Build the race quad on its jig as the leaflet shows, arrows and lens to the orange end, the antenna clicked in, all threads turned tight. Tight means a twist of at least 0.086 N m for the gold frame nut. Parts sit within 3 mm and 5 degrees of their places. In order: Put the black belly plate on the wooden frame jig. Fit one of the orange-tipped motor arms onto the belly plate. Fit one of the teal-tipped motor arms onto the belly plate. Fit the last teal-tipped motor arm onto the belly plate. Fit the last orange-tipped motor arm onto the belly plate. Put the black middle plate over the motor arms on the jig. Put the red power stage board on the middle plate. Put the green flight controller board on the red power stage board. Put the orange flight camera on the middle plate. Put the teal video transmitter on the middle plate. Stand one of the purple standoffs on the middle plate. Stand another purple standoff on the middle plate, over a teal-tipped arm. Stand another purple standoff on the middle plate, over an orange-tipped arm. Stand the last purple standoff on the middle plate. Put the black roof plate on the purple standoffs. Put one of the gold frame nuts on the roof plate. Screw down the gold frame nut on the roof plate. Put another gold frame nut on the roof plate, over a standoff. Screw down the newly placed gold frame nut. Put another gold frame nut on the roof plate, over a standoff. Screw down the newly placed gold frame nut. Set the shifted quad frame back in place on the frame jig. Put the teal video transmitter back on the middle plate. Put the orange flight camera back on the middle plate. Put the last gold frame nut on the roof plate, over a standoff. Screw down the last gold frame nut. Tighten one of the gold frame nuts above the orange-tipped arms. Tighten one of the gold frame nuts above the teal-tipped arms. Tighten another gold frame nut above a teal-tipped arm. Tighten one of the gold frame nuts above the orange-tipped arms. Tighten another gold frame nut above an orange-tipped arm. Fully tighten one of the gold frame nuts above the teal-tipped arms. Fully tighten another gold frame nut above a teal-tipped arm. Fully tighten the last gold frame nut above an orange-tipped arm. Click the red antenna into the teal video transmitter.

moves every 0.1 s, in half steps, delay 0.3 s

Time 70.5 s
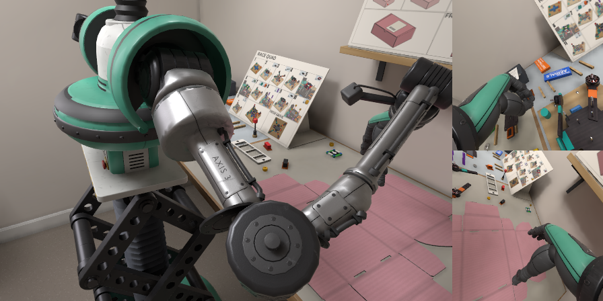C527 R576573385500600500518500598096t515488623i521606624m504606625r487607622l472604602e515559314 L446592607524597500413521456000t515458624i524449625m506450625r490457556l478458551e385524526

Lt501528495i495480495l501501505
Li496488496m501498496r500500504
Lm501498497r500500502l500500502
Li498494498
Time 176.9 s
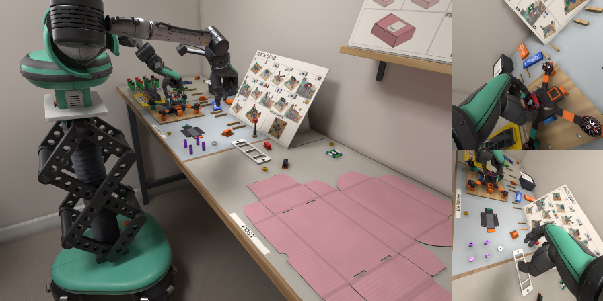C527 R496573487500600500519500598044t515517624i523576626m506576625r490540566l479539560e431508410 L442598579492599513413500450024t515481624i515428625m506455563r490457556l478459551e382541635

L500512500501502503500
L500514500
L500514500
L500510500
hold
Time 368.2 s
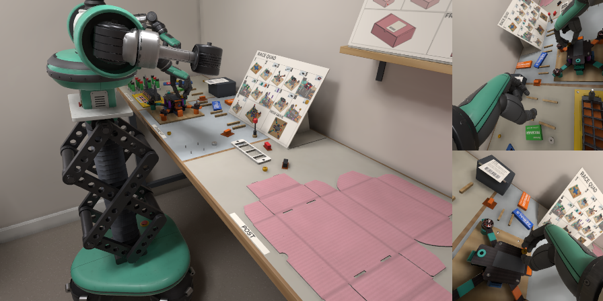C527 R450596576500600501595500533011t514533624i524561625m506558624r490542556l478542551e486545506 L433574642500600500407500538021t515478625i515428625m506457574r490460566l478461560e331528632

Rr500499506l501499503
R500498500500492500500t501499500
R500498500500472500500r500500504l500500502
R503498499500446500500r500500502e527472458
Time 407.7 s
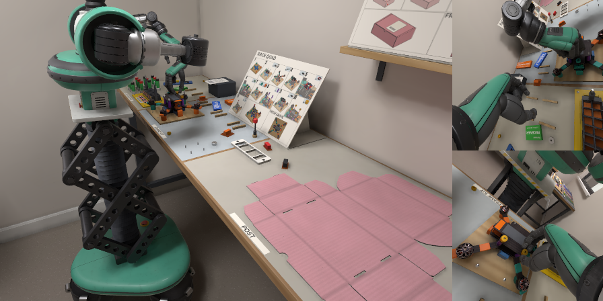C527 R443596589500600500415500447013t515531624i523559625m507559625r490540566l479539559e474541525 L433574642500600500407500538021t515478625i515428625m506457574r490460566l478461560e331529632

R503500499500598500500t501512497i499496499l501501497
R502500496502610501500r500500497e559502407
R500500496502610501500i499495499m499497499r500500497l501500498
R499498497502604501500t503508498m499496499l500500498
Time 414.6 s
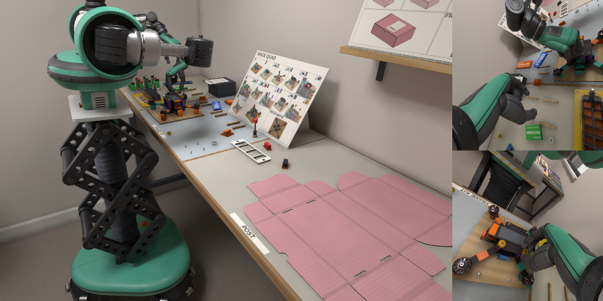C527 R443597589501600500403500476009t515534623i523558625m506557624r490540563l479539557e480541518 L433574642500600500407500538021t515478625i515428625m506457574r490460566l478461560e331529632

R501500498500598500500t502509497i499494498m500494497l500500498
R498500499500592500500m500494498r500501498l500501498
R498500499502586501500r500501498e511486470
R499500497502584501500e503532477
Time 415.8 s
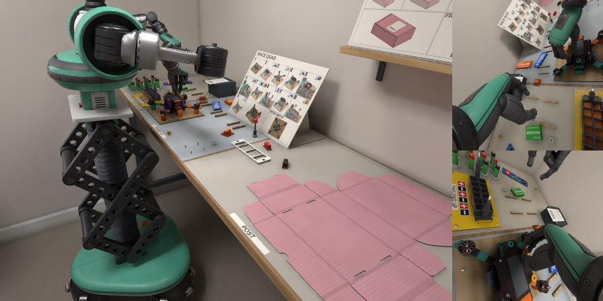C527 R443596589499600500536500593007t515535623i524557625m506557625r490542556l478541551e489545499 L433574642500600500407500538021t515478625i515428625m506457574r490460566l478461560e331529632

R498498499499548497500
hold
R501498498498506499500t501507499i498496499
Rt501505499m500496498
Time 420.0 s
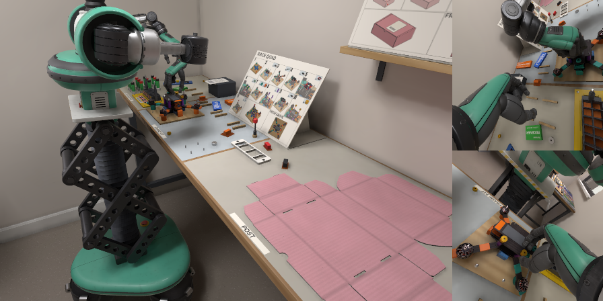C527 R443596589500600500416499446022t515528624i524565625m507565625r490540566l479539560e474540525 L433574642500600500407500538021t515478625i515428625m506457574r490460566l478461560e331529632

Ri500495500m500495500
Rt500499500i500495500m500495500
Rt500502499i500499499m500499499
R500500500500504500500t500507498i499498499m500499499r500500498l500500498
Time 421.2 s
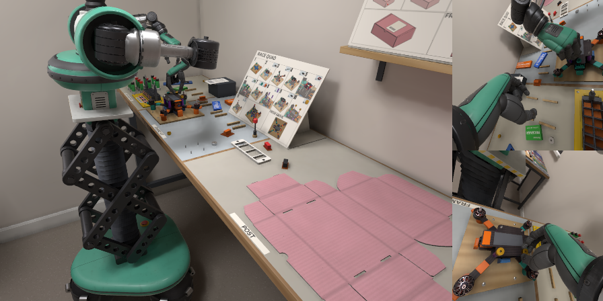C527 R443597589501600500400501506007t514535624i523558625m506556624r490540561l479540555e483541513 L433574642500600500407500538021t515478625i515428625m506457574r490460566l478461560e331529632

R498500499500588500500
R498500499502584501500e511488472
R498500499500584500500r499501499l500501499e503534477
R498500499500588500500e496548491
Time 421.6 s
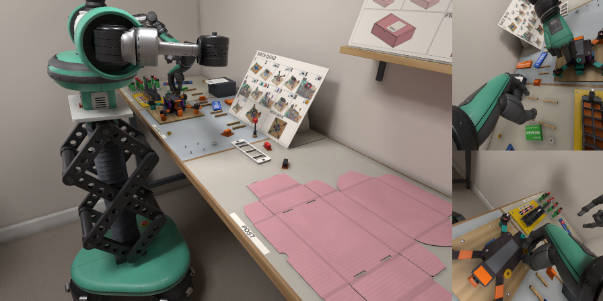C527 R443597589501600500431501572007t514535624i523558625m506557624r490541558l479540553e492537497 L433574642500600500407500538021t515478625i515428625m506457574r490460566l478461560e331529632

R498500499501594498500
R498500499501600498500t503509497i499494498r500501499
R499500502501608498500
R499498502501612498500
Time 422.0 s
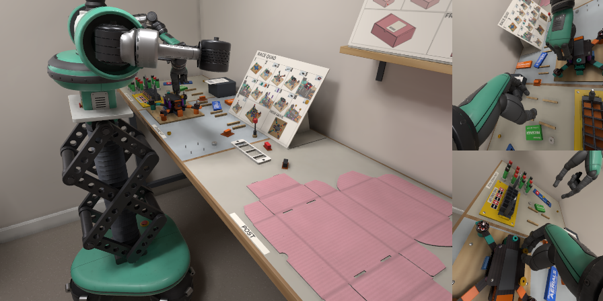C527 R443597589499600499487501599007t514536624i523558625m506557624r490542557l478541552e493539493 L433574642500600500407500538021t515478625i515428625m506457574r490460566l478461560e331529632

R499498502501614498500e450530586
R499498502499600497500
R499498502497578496500
R500498500499550497500
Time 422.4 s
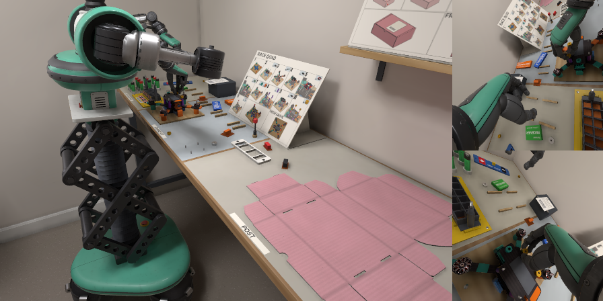C527 R443596589499600500561500579007t515535624i524558625m506557624r490542556l478542551e488547503 L433574642500600500407500538021t515478625i515428625m506457574r490460566l478461560e331528632

R500498500499524497500
hold
Rt502506499i499496499m500498499r500501500l500500499
hold
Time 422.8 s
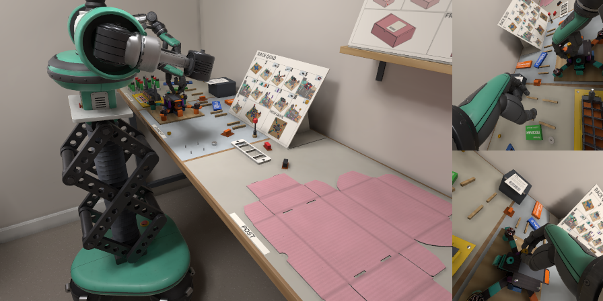C527 R443596589500600501591500541007t515535623i524558625m506557624r490543556l478542551e478552515 L433574642500600500407500538021t515478625i515428625m506457574r490460566l478461560e331529632

Rt501503499i499498499m500499499l500501500
R500498500t500501500i500500499m500499500r500499500l500500501
Rt500500499i500501500m500501500
Rt500499499i500501500m500502500
Rt500498499i500502500m500503500
Rt500497500i500503500m500503500
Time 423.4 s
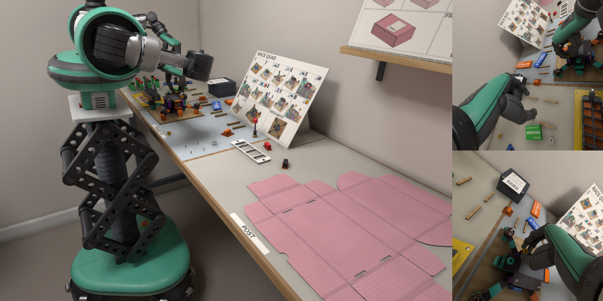C527 R443596589500600500592500540009t515534624i524559625m506557625r490543556l478542551e477552516 L433574642500600500407500538021t515478625i515428625m506457574r490460566l478461560e331529632

Rt500497500i500504500m500503500
Rm500504500r500499502l500500501
Rt500498501m500504501r500498506l501498505
Ri500502501r500500505l500499504
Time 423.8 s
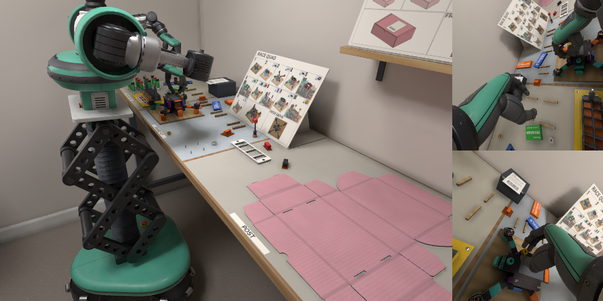C527 R443596589500600500592500540015t515531623i524562625m506561625r490542556l478542552e477552516 L433574642500600500407500538021t515478625i515428625m506457574r490460566l478461560e331529632

R500500500500488500500t500499501r500499503
R501498498500466500500t500499500i500501500r500500502l500500502
R501498498499438502500r500500502e540474455
R501500498499410502500r500500502
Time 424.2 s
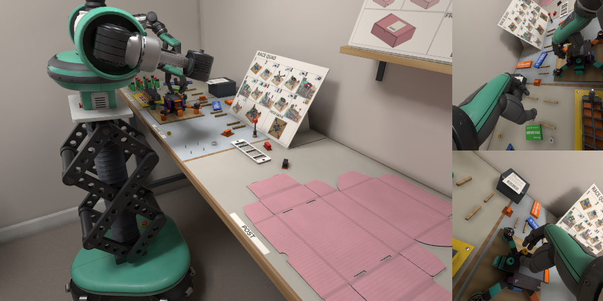C527 R443596589500600500591500540021t515529624i524565625m506565625r490541561l478540556e477552516 L433574642500600500407500538021t515478625i515428625m506457574r490460566l478461560e331529632

R501498498500394500500r500500502l500500502e554466420
R501498498502388501500r500500502
R501498498501392503500r500500502e535468430
R501498498501398503500l501499501
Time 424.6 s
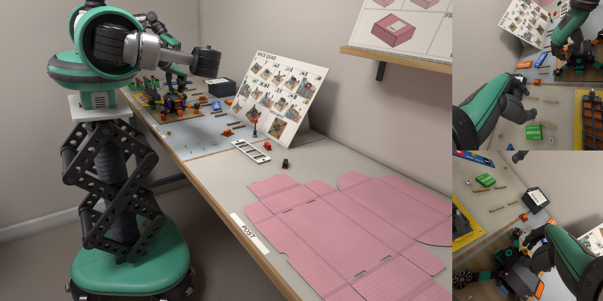C527 R443596589500600499559500581022t515528624i524565625m506565625r490541564l478540558e485548508 L433574642500600500407500538021t515478625i515428625m506457574r490460566l478461560e331528632

R500498500502402501500e515456476
R501498503502408501500
R503498504501412503500
R501498503501412503500
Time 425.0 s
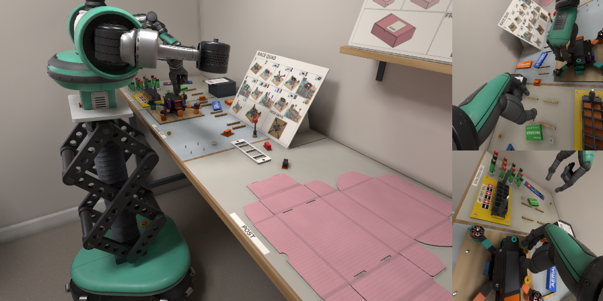C527 R443596588501600499485501599022t515528624i524565625m506565625r490541566l478539560e492541494 L433574642500600500407500538021t515478625i515428625m506457574r490460566l478461560e331528632

R500498500501410503500
R498500499500406500500
R497500501500398500500
R498498504500390500500e454506587
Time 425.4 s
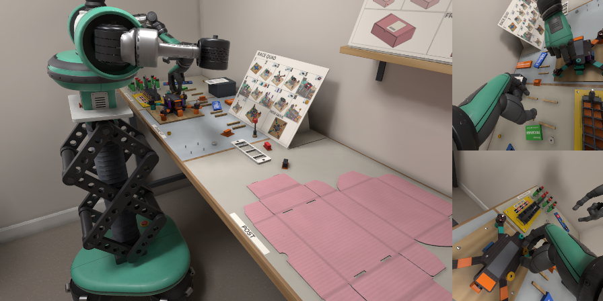C527 R443596589500600500428500569022t515528624i524565625m506565625r490541566l479539560e492538495 L433574642500600500407500538021t515478625i515428625m506457574r490460566l478461560e331529632

R499498502500388500500
R499500502500394500500
R498500499498416499500
R498498499499442497500e460482549
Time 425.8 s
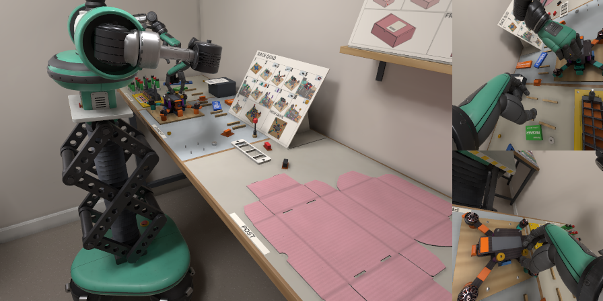C527 R443596589500600500400500500022t515528624i524565625m506565625r490541566l479539560e485543509 L433574642500600500407500538021t515478625i515428625m506457574r490460566l478461560e331529632

R501500498499470497500
R503500499
hold
hold
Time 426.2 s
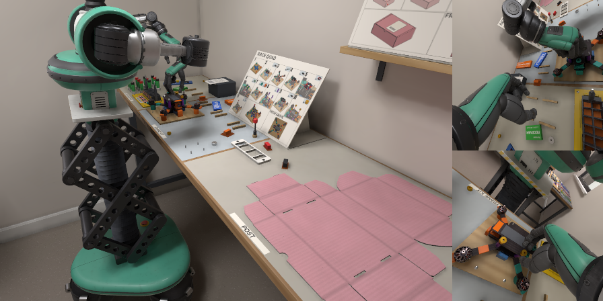C527 R443596589499600500415500448022t515528624i524565625m506565625r490541566l479539560e475541524 L433574642500600500407500538021t515478625i515428625m506457574r490460566l478461560e331528632

Rt500503500i500497500m500496500
Rt500504500i500496500m500495500
R500500500t500504500i500496500m500495500
R500502500t500504500i500496500m500495500
Rt500501500i500496500
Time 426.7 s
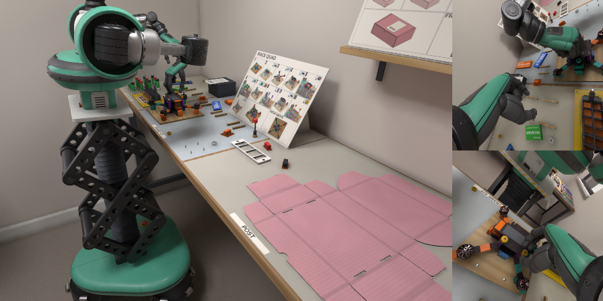C527 R443596589500600500415500447020t515529624i524565625m506564626r490541566l479539560e474541525 L433574642500600500407500538021t515478625i515428625m506457574r490460566l478461560e331528632

Ri499500500m500499499
Rt501505498i500499499m500498498r500500499l500500499
Rt501508498i500498499m500497498r500500497l500500497
Rt500504499i500499500m500499500l501500497
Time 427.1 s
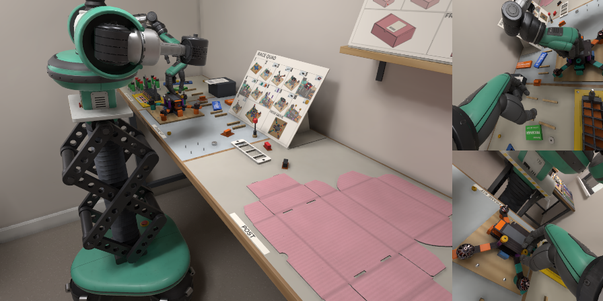C527 R443596589500600500415500447011t515532624i524559625m506558626r490541566l479539560e473541525 L433574642500600500407500538021t515478625i515428625m506457574r490460566l478461560e331528632

Rm500499500r500500497
R498498499t500504499m500498499r500500497l500500498
Rt500505499i500499499l500500498
R498498499500506500500t500506498i500498499r500500497l500500498
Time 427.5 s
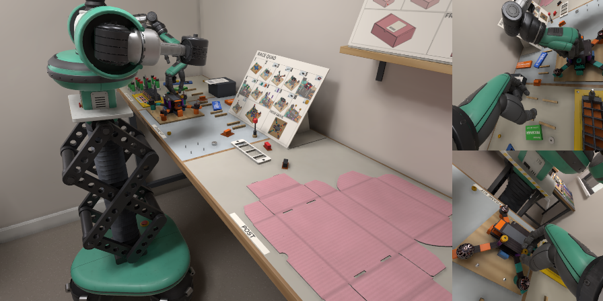C527 R443596589500600500415500447009t515534624i523559625m506557625r490540563l479539557e473541525 L433574642500600500407500538021t515478625i515428625m506457574r490460566l478461560e331528632

R500498500500526500500m500498499l501501498
R501500498500552500500t500507498m500497499r500501497l501501498
R499500497503582499500l500501498e556508432
R502500496503602499500t501507498
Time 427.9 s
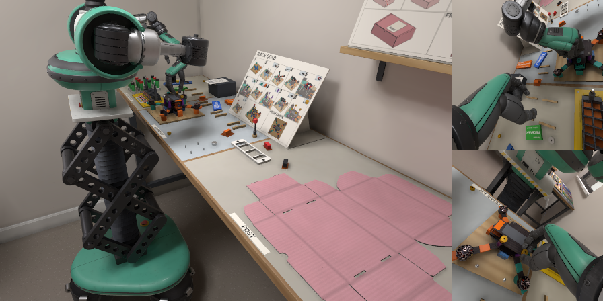C527 R443596589500600500413500451009t515534624i524558624m506556624r490540560l479539554e474541524 L433574642500600500407500538021t515478625i515428625m506457574r490460566l478461560e331528632

R502500496502610501500t502508498i499497500m500497499r499501498l500501499
R501498498501610503500t502509497i499497499m500496498l500501499e547494412
R501498498502602501500r500501499
R501500498502596501500r500501499
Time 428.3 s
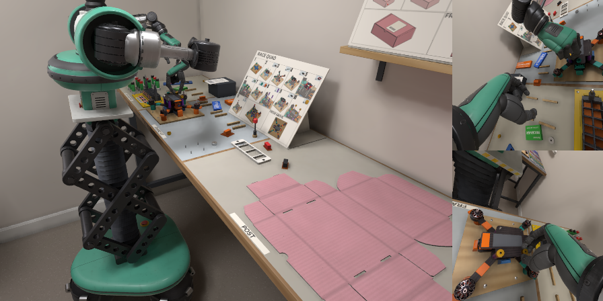C527 R443597589501600500401501511008t514534624i524558625m506556624r490541557l479541552e484543512 L433574642500600500407500538021t515478625i515428625m506457574r490460566l478461560e331529632

R498500499502590501500t502509498i499496499
R498500499500586500500e510492473
R498500499500586500500e500520487
R498500499500592500500
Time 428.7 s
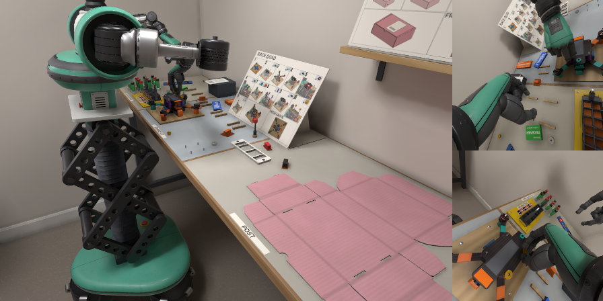C527 R443597589500600500434500575007t515535623i523558625m506556624r490542556l478541551e492539496 L433574642500600500407500538021t515478625i515428625m506457574r490460566l478461560e331529632

R498500499501596498500
R499500502501604498500
R499498502501610498500
R499498502499612497500e457530581
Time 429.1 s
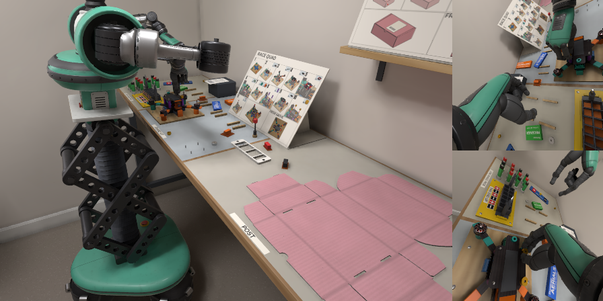C527 R443596589499600499494501600007t515535624i523558625m506557624r490543556l478541551e493540493 L433574642500600500407500538021t515478625i515428625m506457574r490460566l478461560e331528632

R499498502499610497500
R499498502499592497500
R499498502499568497500
R500498500499538497500
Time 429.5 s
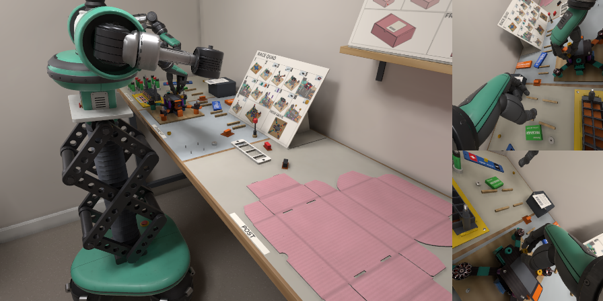C527 R443596589499600500567501575007t515535624i523558625m506557624r490543556l478541551e487547504 L433574642500600500407500538021t515478625i515428625m506457574r490460566l478461560e331529632

R500498500499514497500
hold
Rt501507498i500496499m500496499
hold
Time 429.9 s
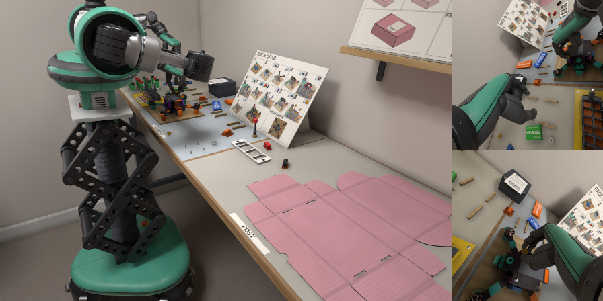C527 R443596589499600500591500541007t515535624i523558625m506557624r490543556l478541551e478552515 L433574642500600500407500538021t515478625i515428625m506457574r490460566l478461560e331529632

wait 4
Rt501504499i499498499m500498499
R500496500t500501500i500499500m500499500
Rt500499500i500501500m500501500
Rt500499500i500502500m500502500
Rt500498500i500503500m500502500
Rt500498500i500503500m500503500
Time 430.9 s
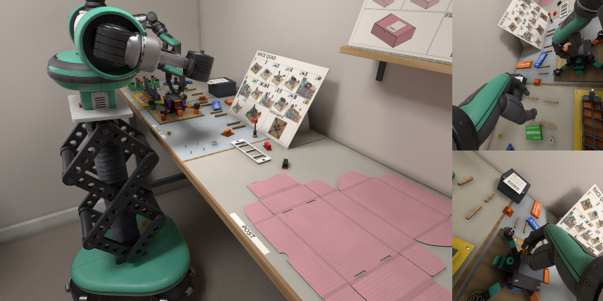C527 R443596589500600500591500541008t515534624i524558625m506557625r490543556l478541551e478552516 L433574642500600500407500538021t515478625i515428625m506457574r490460566l478461560e331529632

R500500500t500496500i500505500m500507500r500498502l500499502
Rm500506500r500498506l500499503
Rr500500505l501497504
Rr500500503l501499505
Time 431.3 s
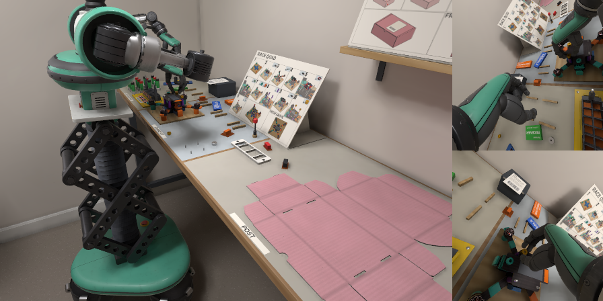C527 R443596589500600500591500541013t515532624i524561625m506559625r490543556l478541551e478552516 L433574642500600500407500538021t515478625i515428625m506457574r490460566l478461560e331529632

R500500500500490500500r500500502e506490497
R500498500500468500500r500500502l500500503e522482480
R501498498500442500500r500500502
R501500498500414500500r500500502l500500502
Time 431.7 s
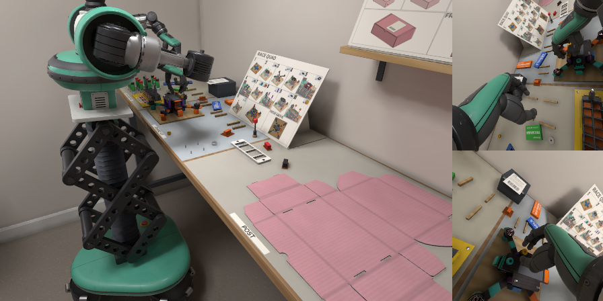C527 R443596589500600500591500541021t515529624i524565625m507565625r490541561l479539556e478552516 L433574642500600500407500538021t515478625i515428625m506457574r490460566l478461560e331529632

R501500498499396502500r500500502e553468422
R501498498499388502500
R501498498501390503500r500499501e536468428
R501498498501396503500r500499501
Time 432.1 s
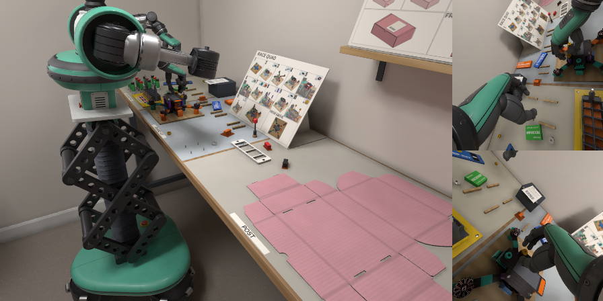C527 R443596589501600500568500573021t515529624i524565625m507565625r490541564l478539559e484548508 L433574642500600500407500538021t515478625i515428625m506457574r490460566l478461560e331529632

R503498499502402501500e517458473
R502498501502408501500
R503498504501414503500
R501496503501414503500
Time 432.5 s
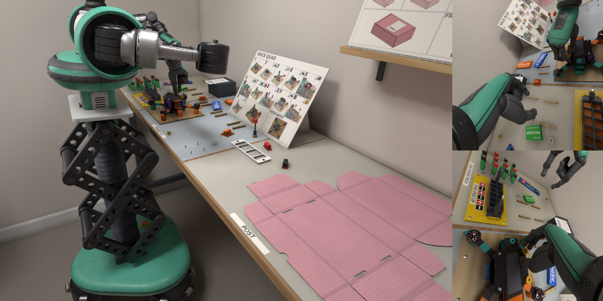C527 R443596588501600499495501600022t515529624i524565625m507565625r490540566l478539560e492541494 L433574642500600500407500538021t515478625i515428625m506457574r490460566l478461560e331528632

R500500500501410503500
R497500501499406502500
R497500501500398500500e465518570
R499498502500392500500
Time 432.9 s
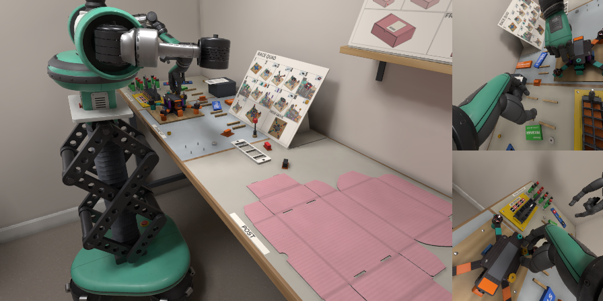C527 R443596589501600499435501576022t515529624i524565625m507565625r490540566l478539560e492538495 L433574642500600500407500538021t515478625i515428625m506457574r490460566l478461560e331529632

R499498502500388500500
R497500501500394500500e441486591
R497500501500414500500e448474572
R500498500501438498500
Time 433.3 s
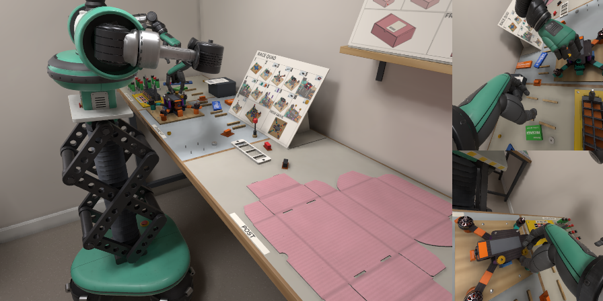C527 R443596589500600500401500512022t515529624i524565625m507565625r490540566l478539560e485543509 L433574642500600500407500538021t515478625i515428625m506457574r490460566l478461560e331528632

R501498498499468497500
R501500498499490497500
hold
R502500501500500500500
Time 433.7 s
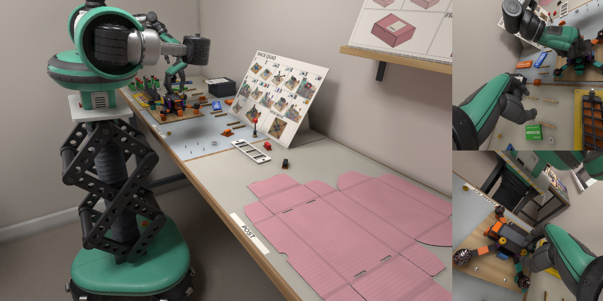C527 R443596589499600500413500450022t515529624i524565625m507565625r490540566l478539560e475540524 L433574642500600500407500538021t515478625i515428625m506457574r490460566l478461560e331529632

hold
hold
hold
hold
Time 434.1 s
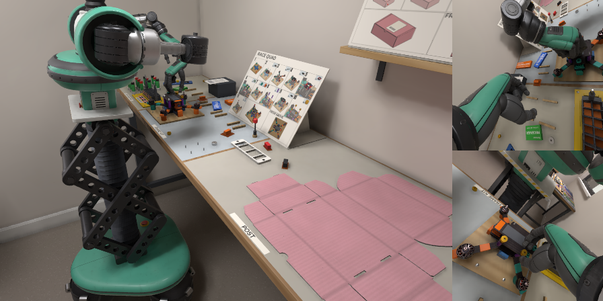C527 R443596589500600500416500446022t515529624i524565625m507565625r490540566l478539560e474540525 L433574642500600500407500538021t515478625i515428625m506457574r490460566l478461560e331529632

hold
R499502497
hold
R500500500
hold
Rt500501500m500499500
